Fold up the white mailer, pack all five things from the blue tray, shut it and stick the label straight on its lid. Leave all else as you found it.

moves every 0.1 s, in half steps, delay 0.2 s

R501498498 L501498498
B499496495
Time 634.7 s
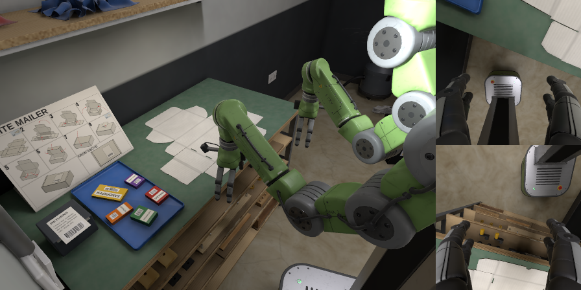C539 R579659463500600500469500405126t518426647i518574647m482574647r482426647e609622397 L504658399500600500531500595126t518574647i518426647m482426647r482574647e549624343

B498486482
R503500499 B496473464
B493461448
B491453437
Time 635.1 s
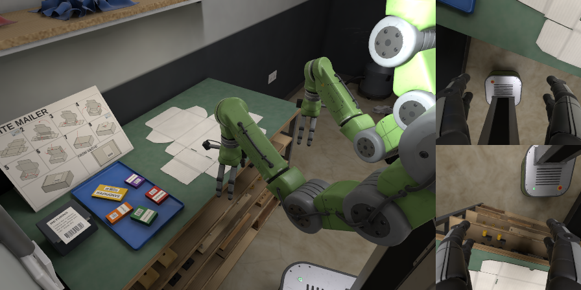C539 R583658466500600501466501406126t518426647i518574647m482574647r482426647e610622399 L506658405500600501534499594126t518574647i518426647m482426647r482574647e550623346

B490449432
B490450433
B491455439
B493464451
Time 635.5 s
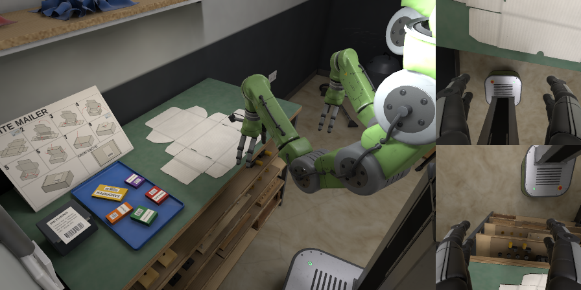C539 R615659488500600500450500413126t518426647i518574647m482574647r482426647e627622414 L529658441500600500550500587126t518574647i518426647m482426647r482574647e559623372

B495476467
B498490485
hold
hold
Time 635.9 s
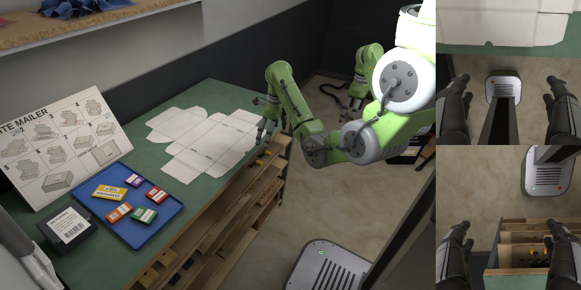C539 R640659497499600500440499420126t518426647i518574647m482574647r482426647e644622424 L548658462500600500561501580126t518574647i518426647m482426647r482574647e570623392

hold
hold
hold
hold
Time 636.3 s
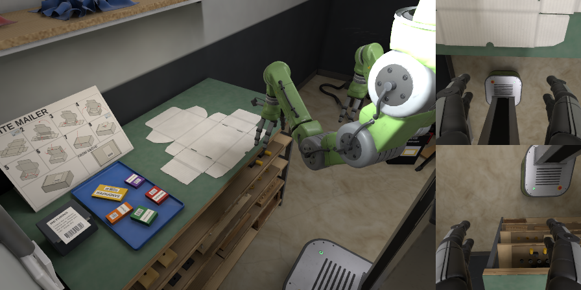C539 R638658496500600500440500420126t518426647i518574647m482574647r482426647e644622424 L546658461500600500561500580126t518574647i518426647m482426647r482574647e570623393

hold
hold
hold
E508500
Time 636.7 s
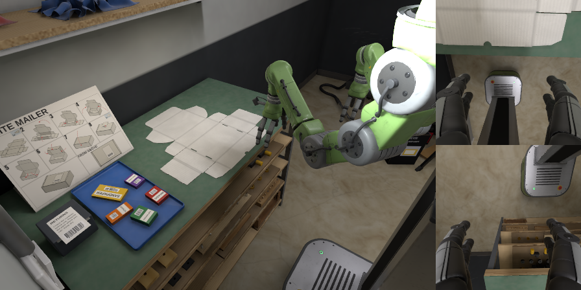C539 R639659497500600500439500420126t518426647i518574647m482574647r482426647e644622424 L547658462500600500561500580126t518574647i518426647m482426647r482574647e571623393

E532499
E566498
E597498
E615498
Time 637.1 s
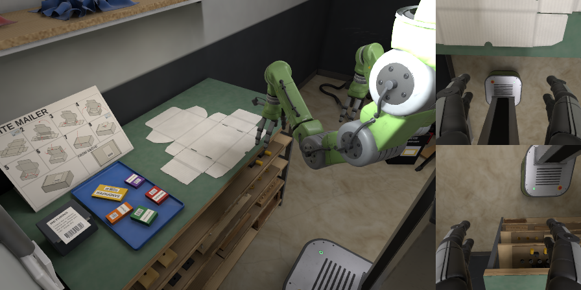C539 R639659496500600500440500420126t518426647i518574647m482574647r482426647e644622424 L547658461500600500561500580126t518574647i518426647m482426647r482574647e570623393

E614498
E593498
E558498
hold
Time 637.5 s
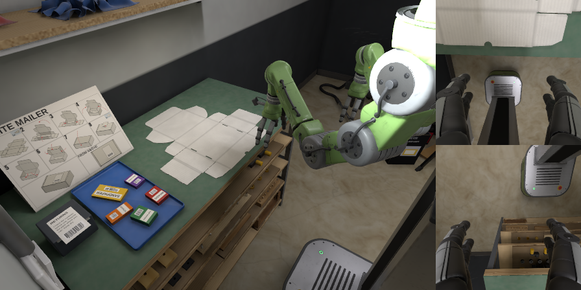C539 R639659496500600500440500420126t518426647i518574647m482574647r482426647e644622424 L547658461500600500561500580126t518574647i518426647m482426647r482574647e570623393

hold
hold
hold
hold
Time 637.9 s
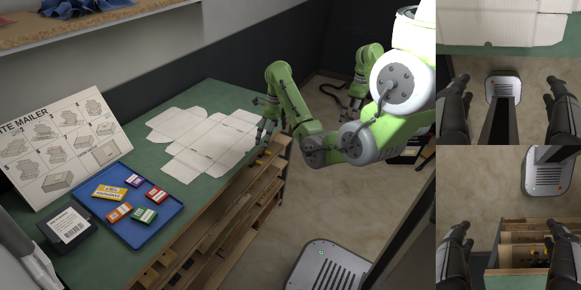C539 R639659496500600500440500420126t518426647i518574647m482574647r482426647e644622424 L547658461500600500561500580126t518574647i518426647m482426647r482574647e570623393

hold
R486498531510468483500t500503500i500497500m500497500r500503500 L449498476499498516500t500497500i500503500m500503500r500496500
R470496566518438464500t500509500i500491500m500491500r500509500e503502540 L397498453497496530500t500491500i500509500m500509500r500491500
R453488581521428459500t500512500i500488500m500488500r500512500 L365494434496494541500t500488500i500512500m500512500r500488500
R441480577523430465500t500510500i500489500m500489500r500511500 L358484429494492545500t500490500i500511500m500511500r500489500
R419468579528428464500t500507500i500489500m500489500r500511500 L367472427494492545500t500493500i500511500m500511500r500489500
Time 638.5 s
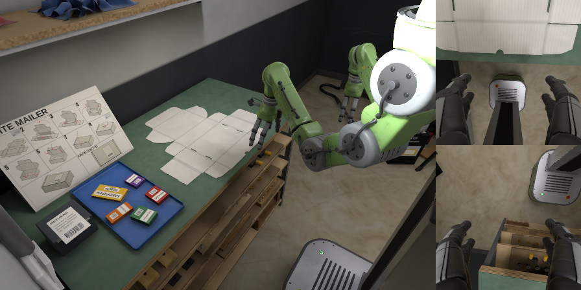C539 R636659503511599506458511410124t518430647i518570647m482570647r482430647e645623428 L537658457490600499559506580124t518570647i518430647m482430647r482569647e569624391

R396454581532424463500t500506500i500489500m500489500r500511500 L380460428494494542500t500494500i500511500m500511500r500489500
R368440575535420463500t500505500i500489500m500489500r500511500 L384450423493494543500t500495500i500511500m500511500r500489500
R350432561537420467500t500506500i500489500m500489500r500511500 L383440418489494546500t500494500i500511500m500511500r500489500
R341428542537426472500t500507500i500489500m500489500r500511500 L391434419490496543500t500493500i500511500m500511500r500489500
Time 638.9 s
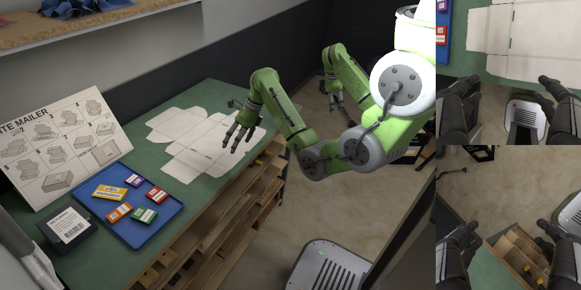C539 R621653521527590534513531406097t518442647i518555647m482555647r482445647e641623438 L509653443462592495551525582097t518558647i518445647m482445647r482555647e567627385

R343428524535432476500t500508500i500489500m500489500r500511500 L405432424491496542500t500492500i500511500m500511500r500489500
R350428511536438478500t500509500i500489500m500489500r500511500 L409428423490498543500t500491500i500511500m500511500r500488500
R358426505540442480500t500509500i500488500m500488500r500512500 L410422420487498545500t500491500i500512500m500512500r500488500
R365410507549442475500t500509500i500489500m500489500r500511500 L407406427483502553500t500491500i500511500m500511500r500489500
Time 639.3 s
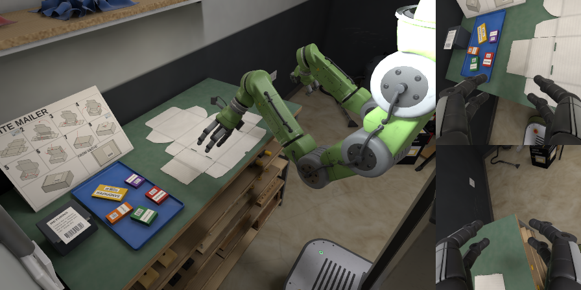C539 R589639532519573566564542435076t518450647i518542647m482542647r482458647e631623444 L486640427438577488538543582076t518550647i518458647m482458647r482542647e565628380

R375394514557440469500t500509500i500494500m500494500r500506500 L408394442480508560500t500491500i500505500m500505500r500495500
R408382527563448467500t500512500i500496500m500496500r500504500 L419384469477514563500t500488500i500504500m500504500r500496500
R442380539566458465500t500502499i500495499m500495499r500505499 L432380494475520564500t500498499i500505499m500505499r500495499
R457378535571462461500t500510497i500483495m500483495r500517495 L447374520473526563500t500490497i500518495m500518495r500483495
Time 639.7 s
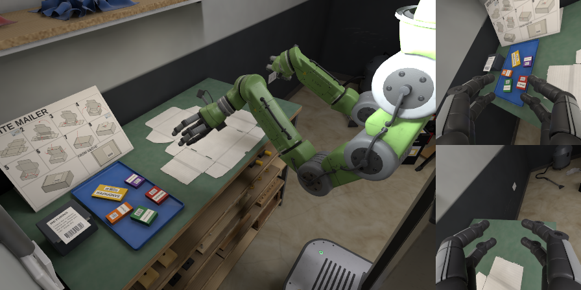C539 R560620535499545589590540481052t518462647i518530647m482530647r482470647e623622445 L466621413415550482521562575053t518538647i518470647m482470647r482530647e565629375

R455378524573464457500t500504500i500500499m500500499r500500499 L462372536471530565500t500496500i500501500m500501500r500500499
R447382503576464455500t500508499i500493498m500493498r500507498 L479376551468534564500t500492499i500507498m500507498r500493498
R442392486575466453500t500500501i500509502m500509502r500492502 L494388562466538561500t500500501i500492502m500492502r500508502
R441410472571468454500 L508404570465540557500i500494501m500494501r500506502
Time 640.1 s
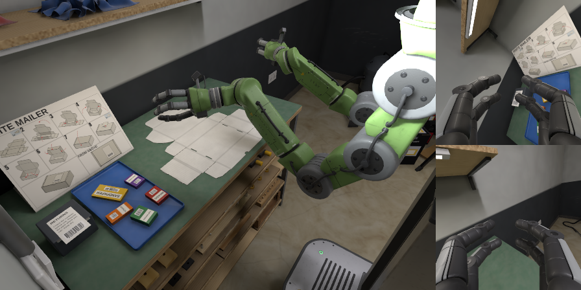C539 R548594542479503598597512520032t518472645i518519644m482519644r482480644e623623445 L453595416401507492501580560032t518528645i518480645m482480645r482520644e564630374

R446428468566472455500 L516420568463542551500
R455450467560474457500m500503501 L521444562463538543500
R461466469556478458500 L521462552466534538500
R468478471550480460500 L521476544470532530500
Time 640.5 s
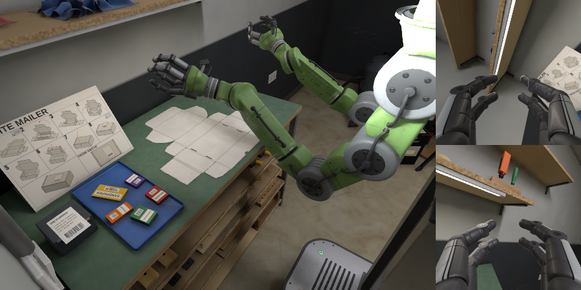C539 R535575537455470584587467535039t518472646i518527646m482527646r482474646e624623446 L453574430407471521482589541039t518528646i518473646m482473646r482527647e563630373

R479486479537486472500 L517488530479524521500
R491496484522490483500 L515494514485514514500
R494500489514494489500 L508504511489510508500
R496502491512494489500 L507506512490508507500
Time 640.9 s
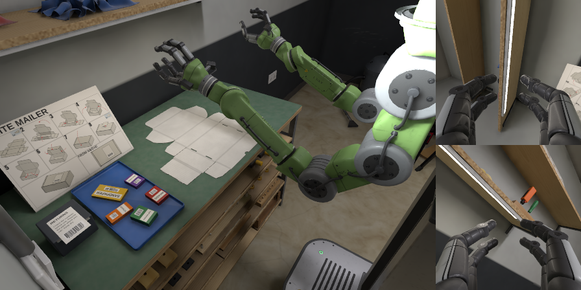C539 R527569531435459564570435529040t518472646i518528646m482528647r482473646e626620447 L457569440421460546470591528040t518528646i518472646m482472646r482528647e563627370

R494502492512494489500 L510504510490510507500
R496502491512494489500 L513498508490510507500
R494500489513496490500 L517496510488512507500
R494502489514496489500 L516498511488512507500
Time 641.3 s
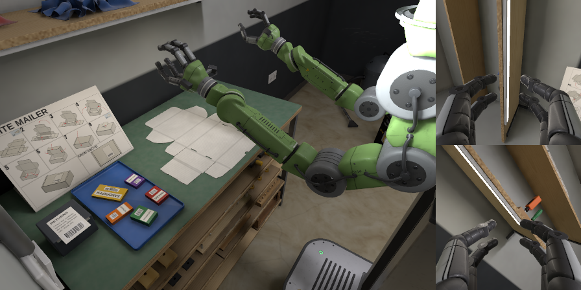C539 R525570529429459558563427525040t518472646i518528646m482528647r482473646e627618447 L458570443425459553467591523040t518528646i518472646m482472646r482528647e566617367

R493500490514494489500 L508500511489510506500
R493502490513494488500 L507504512489510506500
R490514483521492479500e503492500 L516516518480516510500e498480497
R485530471533486467500e504500502 L528538524465524514500e496488495
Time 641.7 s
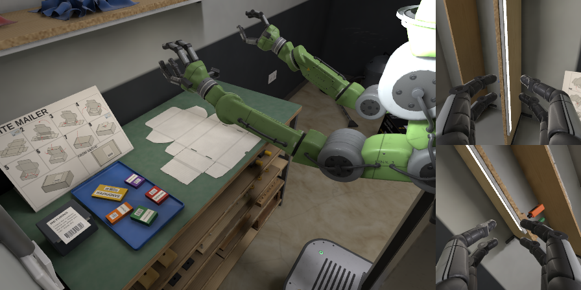C539 R524570527424460551556420520040t518472646i518528646m482528647r482473646e628617447 L461570445431461561464592518040t518528646i518472646m482472646r482528647e569602365

R482542463543480457500 L533556530455530514500e492494496
R480562460551476449500 L534580532445534514500e484500499
R478584461557474442500 L531600531437534513500e475508504
R480604467557472437500 L521618524433532511500e470516507
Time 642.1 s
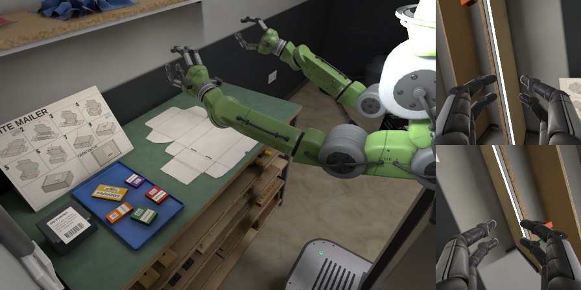C539 R520576522413468536537407505040t518472646i518528646m482528647r482473646e629616447 L466578451445471578458591504040t518528646i518472646m482472646r482528647e568600364

R483610475556472435500 L512620516430528508500
R492610486552474436500 L504618505430522508500
R502610496549476435500 L500606493435516507500
R509612508546482432500 L503580480453514501500
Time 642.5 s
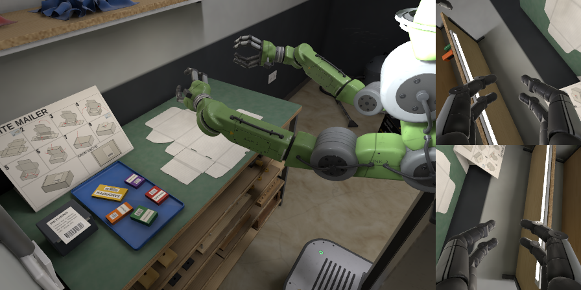C539 R515597514401499512497405469040t518472646i518528646m482528647r482473646e628616451 L471602457465507593449582474040t518528646i518472646m482472646r482528647e563602365

R511604514543486435500 L501558474464510499500
R515576514531490451500 L487568477449502506500
R518550511521492464500 L474580482432498516500
R521554524529496453500 L471566482434496520500
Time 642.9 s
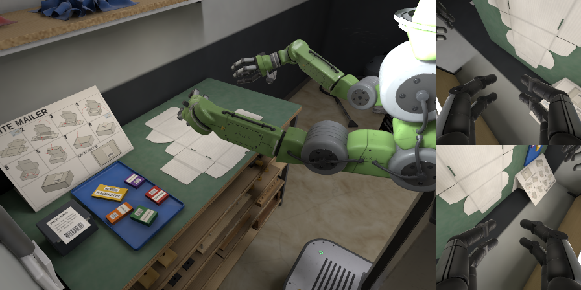C539 R516622516409541505465430438040t518472646i518528646m482528647r482473646e623613456 L471621454474540588443567453040t518528646i518472646m482472646r482528647e558599366

R524562542545500433500 L473546475442494519500
R535550553555502423500 L470532460434492522500
R543528550554504429500 L466522448428492524500
R530508530533504455500 L478508464450494517500
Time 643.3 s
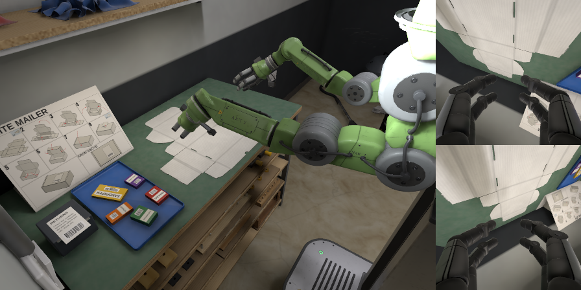C539 R521635521428568515448461424040t518472646i518528646m482528647r482473646e619610459 L465636448466570563438534429040t518528646i518472646m482472646r482528647e554596371

R513500510 L495500486479496508500
L502496499
hold
hold
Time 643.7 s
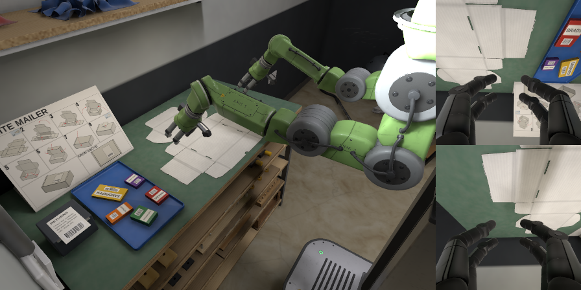C539 R527639529454582534440500420041t518472646i518528646m482528647r482473646e613607459 L460640441455582535439501420040t518528646i518472646m482472646r482528647e553593376

hold
R500498497 L503498500
R502498496
hold
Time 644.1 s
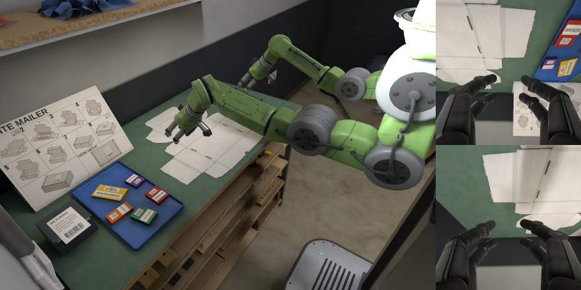C539 R527639529455582534439500420041t518472646i518528646m482528647r482473646e613607459 L460640441454582534440500420040t518528646i518472646m482472646r482528647e553593376

hold
hold
R497504502503500500500 L498504501
R475536524505500504500 L471536515502500503500
R451570545505500506500 L442570529506500508500
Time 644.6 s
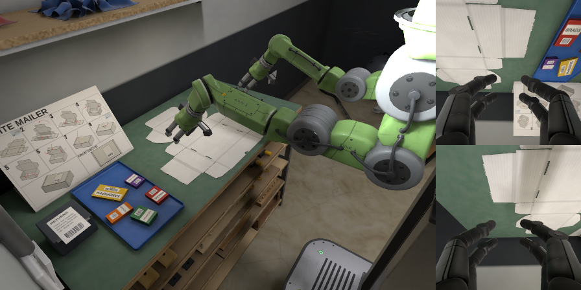C539 R527639529454582534439500420041t518472646i518528646m482528647r482473646e613607459 L460639441454582534440500420040t518528646i518472646m482472646r482528647e553593376

R436590558506500508500 L423592538507500510500
R433594561507500510500 L419594539507500510500
R439590556508500511500 L425590537507500510500
R449584549508500511500 L437584530507500510500
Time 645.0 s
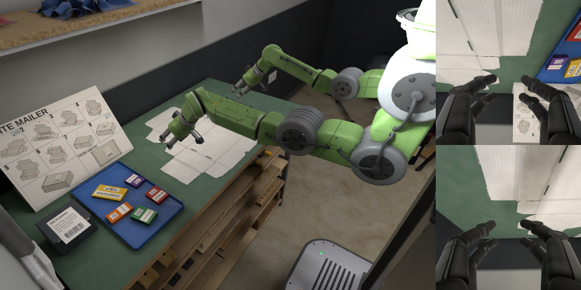C539 R519651537452580537440500420041t518472646i518528646m482528647r482473646e607608464 L450651446452579537440500420040t518528646i518472646m482472646r482528647e545596381

R470576530 L462576516506498508500
R488566514504500505500 L484566505
R500550503 L499550498502500503500
R503532498e489494508 L503530498e494526505
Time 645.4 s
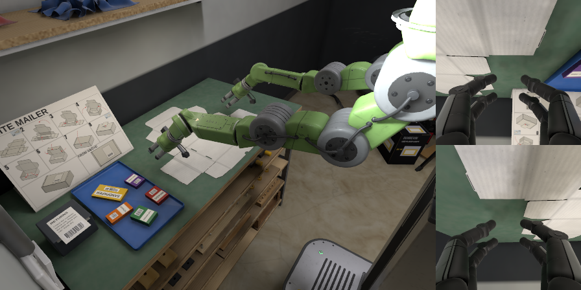C539 R507669547448575540440500420041t518472646i518528646m482528647r482473646e598606472 L436670453448575540440500420040t518528646i518472646m482472646r482528647e532598388

R505514496e492498506 L505516496e500520500
R503504498e495496504 Le497510502
hold
hold
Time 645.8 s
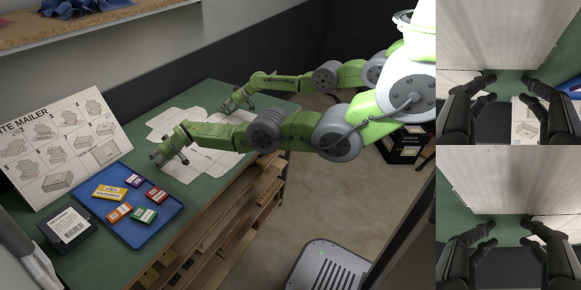C539 R507677547447574540440500420040t518472646i518528646m482528647r482473646e596606474 L435676453447574541440501420040t518528646i518472646m482472646r482528647e530602389

R514502489i500500501 L516506488t500500501
R527500479 L529504478
R540500470498500497500 L541504469496500495500i500499501
R548500464497500492500 L548504464495500494500t501500500
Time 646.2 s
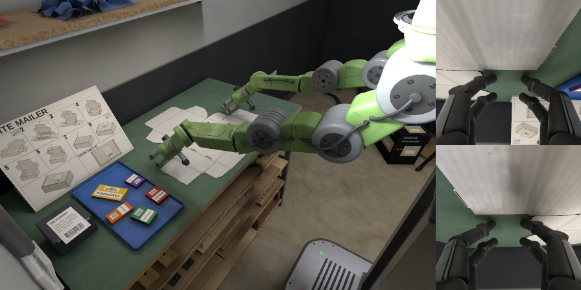C539 R507677547447574540440500420040t518472646i518528646m482528647r482473646e597606474 L436676453446574541440501420040t518528646i518472646m482472646r482528647e531603388

R549502463496500491500 L549504463494500492500
R547502462494500492500 L549504463491500492500
R546502465494500492500e531520474 L548506464493500490500
R546502465493500490500e531518474 L547506467493500490500e533514477
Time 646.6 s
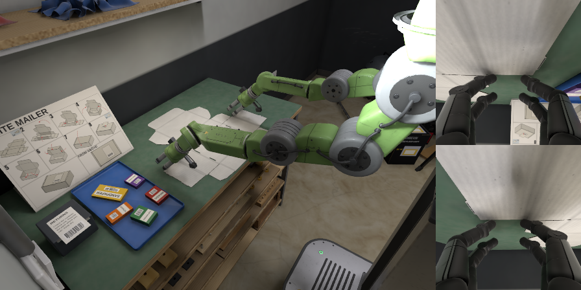C539 R516676541449577539440500420040t518472646i518528647m482528647r482473646e605612467 L444676446449576539440501420040t519528647i518472647m482472646r482528647e540607382

R546502465493500490500e529518475 L549506465493500490500
R546502465494498492500e527514477 L548506464491500492500e519508488
R546502465494498492500 L548506464494500492500
R546502465494500492500 L548506464494502492500
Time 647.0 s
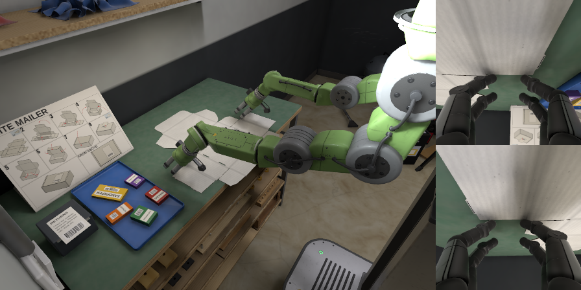C539 R525677534454581535439500421040t518472646i518528647m482528647r482473646e612616461 L454677440453581535440500420040t519528647i518472647m482472646r482528647e547610377

R546502465494500492500 L549506463493502490500
R543502467494500492500 L545506466493500490500
R529502478497500492500i500500499 L531506479t499500500
hold
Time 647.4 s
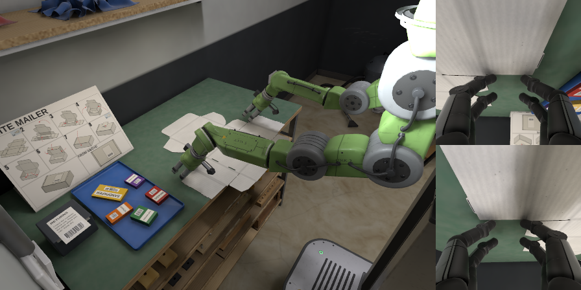C539 R534677526458585532440500420040t518472646i518528647m482528647r482473646e619618455 L463677432458585532439500420040t519528647i518472647m482472646r482528647e554611373

hold
hold
R499466488t500497500i500504501m500503500r500496500 L482468516511498502500t501503500i500497500m500497500r500503500
R500438470t500495500i500507501m500505500r500494500 L463438533526494501500t501506500i500494500m500495500r500505500
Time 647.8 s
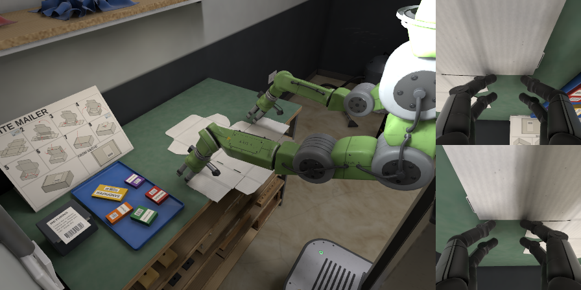C539 R538677524460587531440500420040t518472646i518528646m482528647r482473646e621618454 L467677430460586531440501420040t518528647i518472647m482472646r482528647e557611371

R506446432499500498500r500495500 L456438538535490493500
R520476397498500497500i500503500 L467470530540488483500t500503500i500497500
R527494377496500495500 L470488530545486473500
R527498374 L469494531549484468500
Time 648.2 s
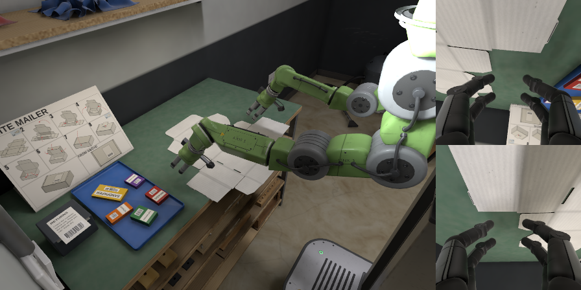C539 R538669518461587530440500420049t518468646i518533647m482532647r482468646e623617450 L460668436460582542443514419049t519533647i518468647m482468646r482532647e553609372

R525498373496500498500i500499500 L468496534552484466500
R525500373495500496500 L469498536552484466500
R526500375496500495500 L469500536552484466500
R527500374496500495500 L468498534552482466500
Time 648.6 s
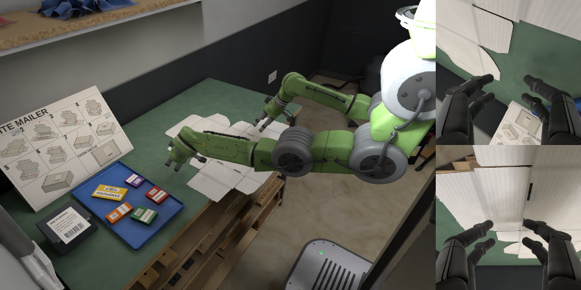C539 R544668492463588529439501421050t518467646i518534647m482533647r482467646e635619438 L454667443471571564459551424050t519533647i518467647m482467646r482533647e542607373

R527500379495500496500 L470498533552482466500
R525506391 L473498533549484468500
R518526424496498498500 L483498520531490479500
R509544458 L493498508
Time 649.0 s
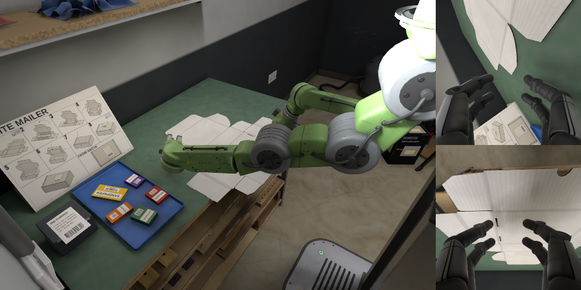C539 R549668467466590528439501421050t518467646i518533647m482533647r482467646e646617433 L447666451477551583484582445050t519533647i518467647m482467646r482533647e529605375

R504548485 L503500500502498499500
R502538496
R502530499
R501528502
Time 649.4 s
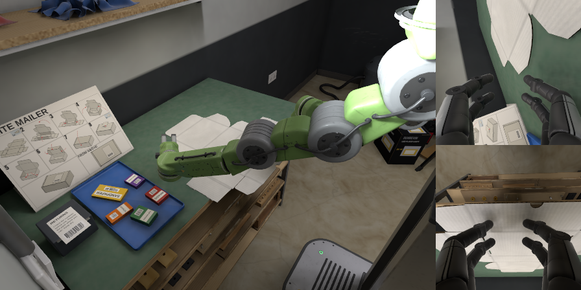C539 R551676456467591526439501420050t518467646i518533647m482533647r482467646e649618433 L444666454478541589494590457050t519533647i518467647m482467646r482533647e522603376

R500530503i500501500 L503498500
R497526502
R498516501
hold
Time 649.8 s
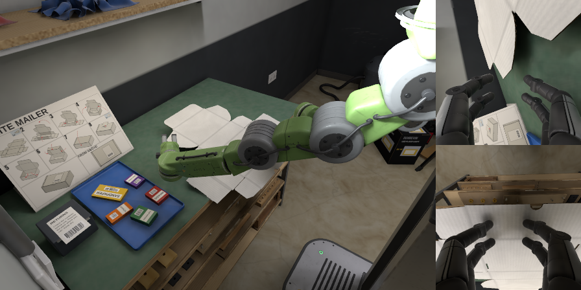C539 R550682456467591526440500420050t518467646i518533646m482533647r482467646e648620433 L445666454477541588494590457050t519533647i518467647m482467646r482533647e523603376

R503500500
hold
hold
hold
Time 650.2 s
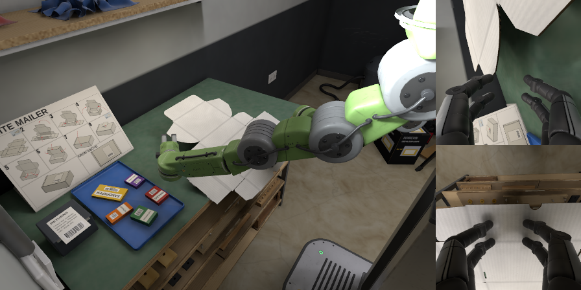C539 R550684456467591526440500420050t518467646i518533646m482533647r482467646e648620433 L445666454478541588494590457050t519533647i518467647m482467646r482533647e523603376

hold
R503500500i500501501 L504496499
hold
R503500500
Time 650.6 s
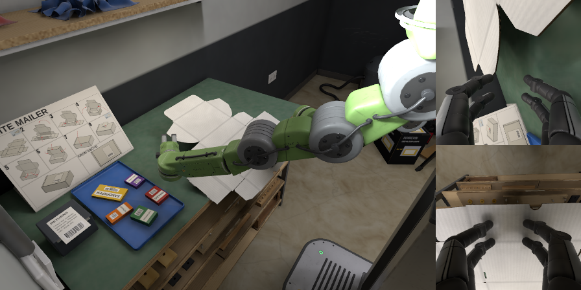C539 R550684456466591526440500420050t518467646i518533646m482533647r482467646e648620433 L445666454478541588494590457050t519533647i518467647m482467646r482533647e523603376

hold
hold
L517494522500504500500e509514508
L531490547500508500500e516516518
L539488561500510500500
